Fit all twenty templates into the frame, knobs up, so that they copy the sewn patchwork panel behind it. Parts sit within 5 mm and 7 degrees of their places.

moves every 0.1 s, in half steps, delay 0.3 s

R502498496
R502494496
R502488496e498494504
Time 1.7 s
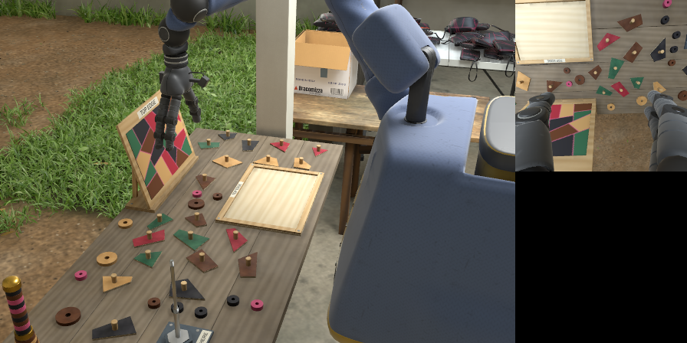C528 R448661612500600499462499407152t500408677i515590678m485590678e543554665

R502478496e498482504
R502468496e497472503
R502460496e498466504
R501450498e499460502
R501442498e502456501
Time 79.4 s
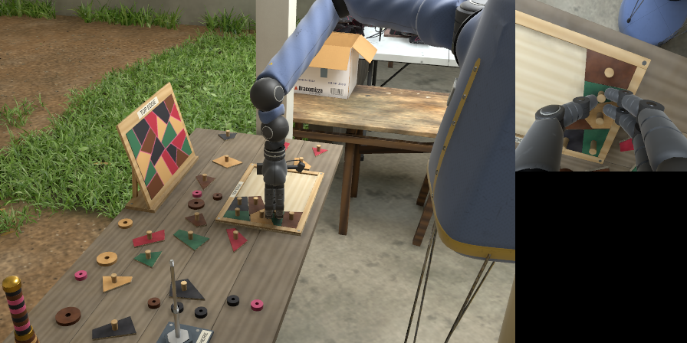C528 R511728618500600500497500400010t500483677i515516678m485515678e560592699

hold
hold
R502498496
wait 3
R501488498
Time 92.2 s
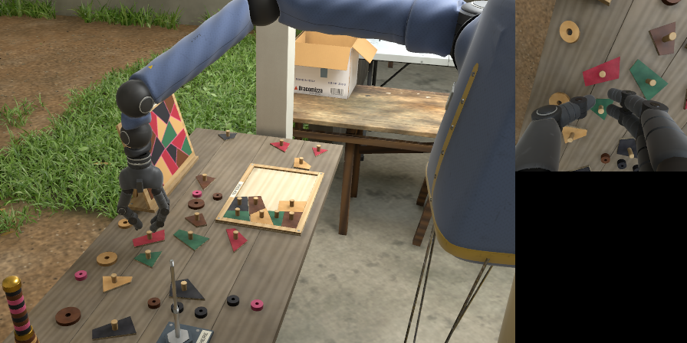C528 R425717584500600500600500508019t500479676i515520678m485520678e503583643

R499542534
R499544528
R500538515t500504500i500495500m500497500
R500524504m500496500
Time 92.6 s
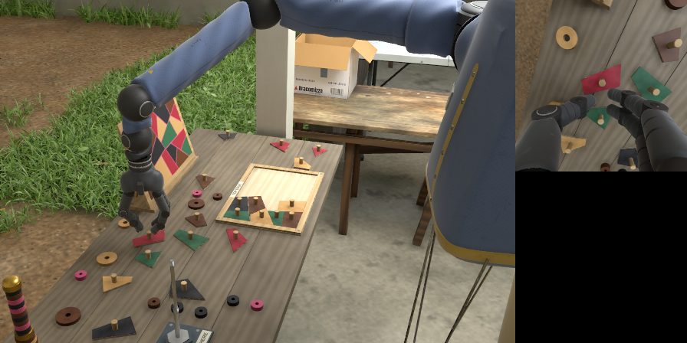C528 R424722589500600500600500508019t500479676i515520678m485520678e503586644

R501512498t500504500i500495500m500496500
Rt500503500i500497500m500496500
Rm500499500
Ri500498499
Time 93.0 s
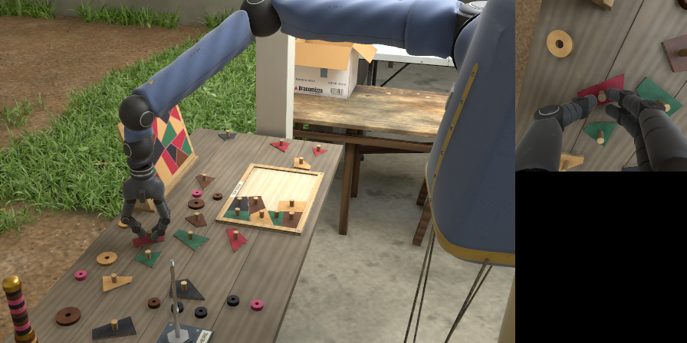C528 R424730592500600500600500508012t500482676i515516678m485517678e504591644

Rt500502499i500497499m500499500
Rm500499500
hold
R503496499
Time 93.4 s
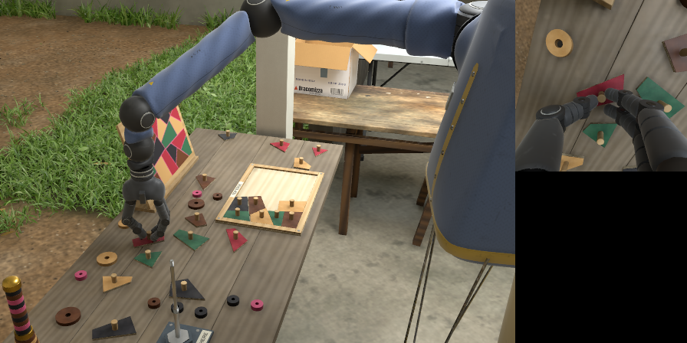C528 R424730592500600500600500508009t500484677i515515678m485515678e504591644

R503486499
R503474499
R503460499
R508452501500502500500
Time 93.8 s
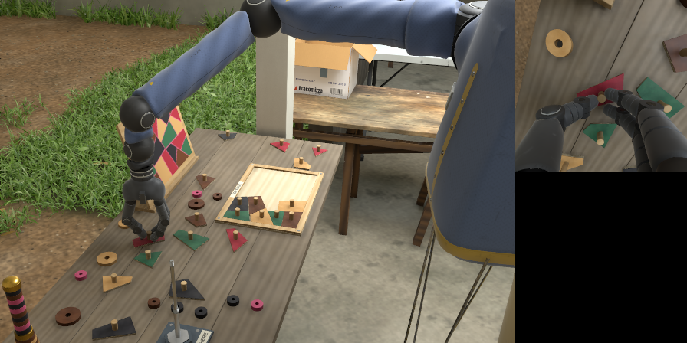C528 R424730592500600500600500508008t500484676i515515678m485515678e504591644

R524450510500504500500
R547456522500506500500
R576472536500508500500
R599486548500512500500e560488581
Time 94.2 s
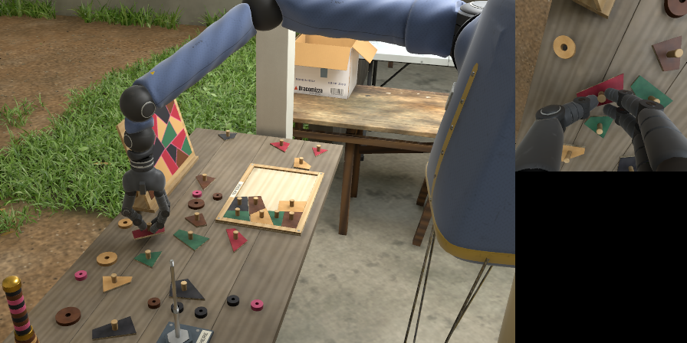C528 R425722593500600500600500507008t500484676i515515678m485515678e505587647

R613496556499514497500e570494587
R620498556499516497500e575498585
R623502558499516497500e583506586
R619496558501514498500e587502584
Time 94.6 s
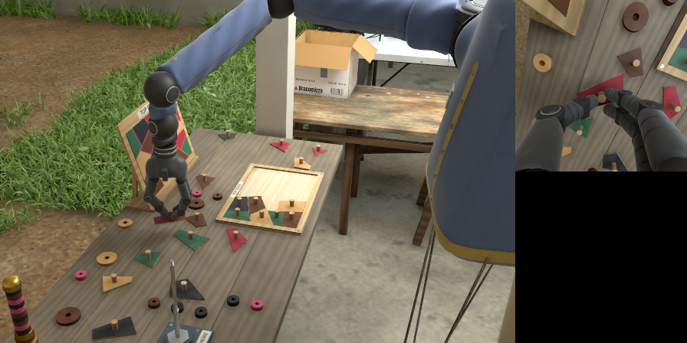C528 R441717601499600500600501500008t500484676i515515678m485514678e515583661

R623502559501514498500e591504579
R622500557501514498500
R621498559499516497500
R621500559499516497500
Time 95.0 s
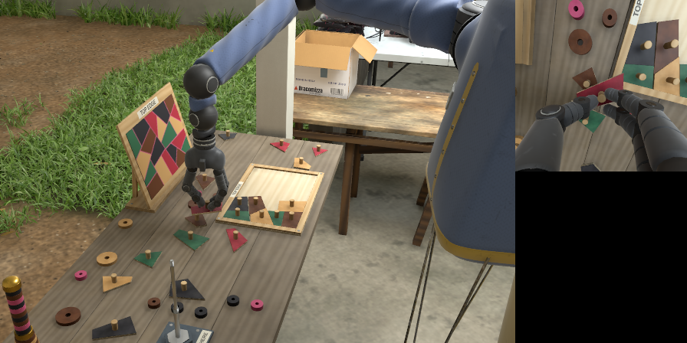C528 R466717614499600500599501489008t500484676i515515678m485514678e532582679

R623498559499516497500
R622498557501514498500e616504559
R620498556501514498500e622502555
R618498555501514498500e625508549
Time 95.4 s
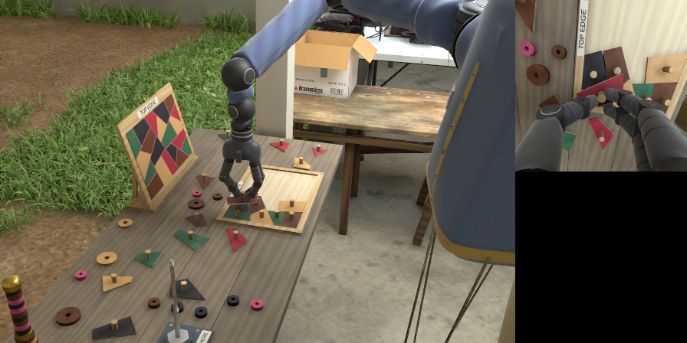C528 R491717627499600500598501478008t500484676i515515678m485514678e554583695

R605500550501514498500
R589508541501512498500
R560520527
R533528514500504500500
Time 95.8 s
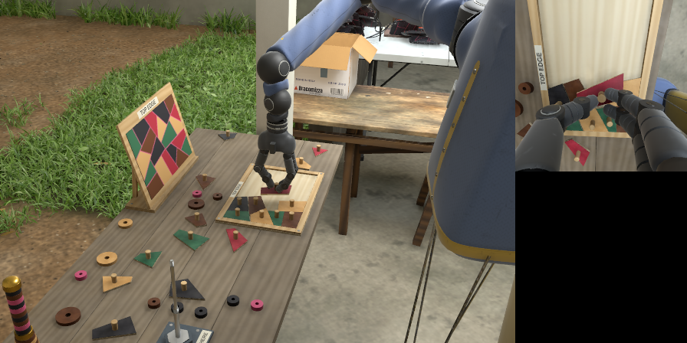C528 R516717639499600500595501468008t500484676i515515678m485514678e580584707

R514530504
R504522500
R503510499
hold
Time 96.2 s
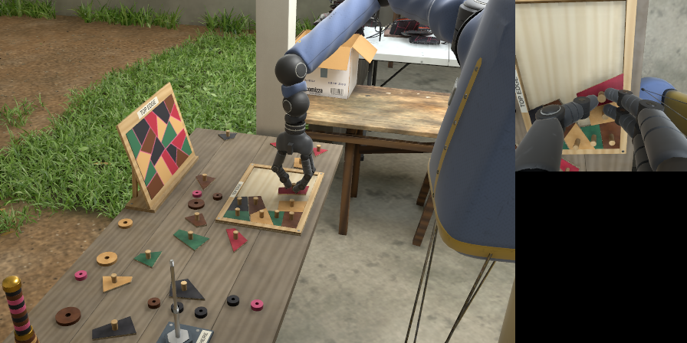C528 R527722645499600500593501463008t500484676i515515678m485514678e595587711

hold
hold
hold
hold
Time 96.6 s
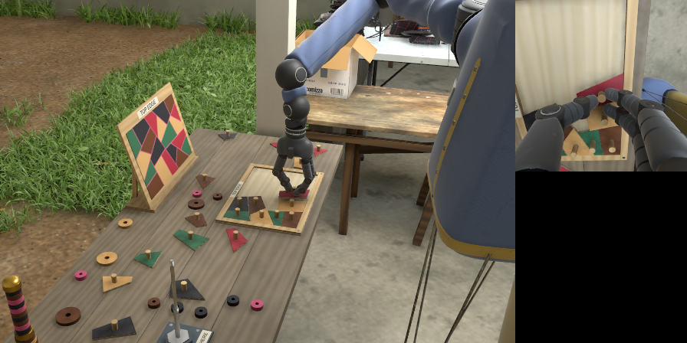C528 R527724645500600500593500463008t500484676i515515678m485514678e595588711

R500498496
hold
hold
R501496498
hold
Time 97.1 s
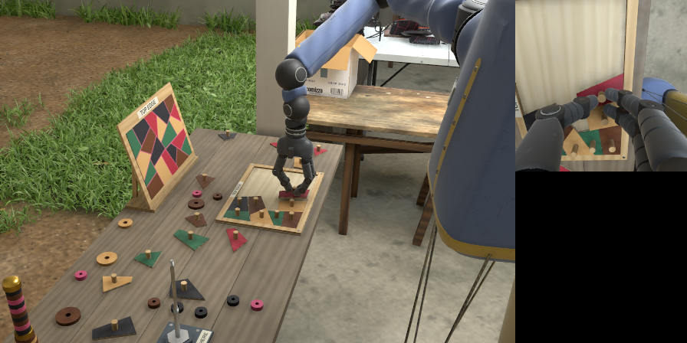C528 R527725645500600500593500463008t500484676i515515678m485514678e595588711

hold
R501502498
R501506498
R501510498
R502510496
R504508495
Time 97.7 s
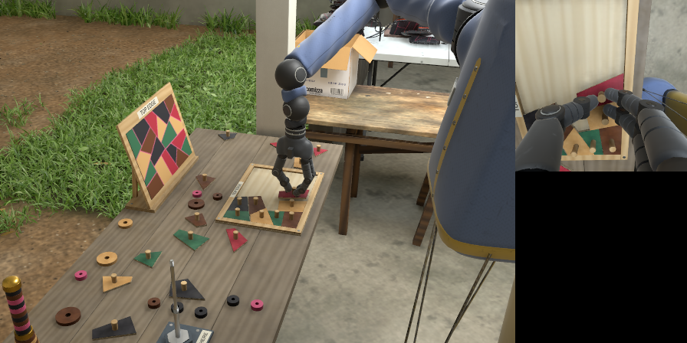C528 R527725645500600500593500463008t500484676i515515678m485514678e595588711

R505502493
R505500493
R505498493
R504500495
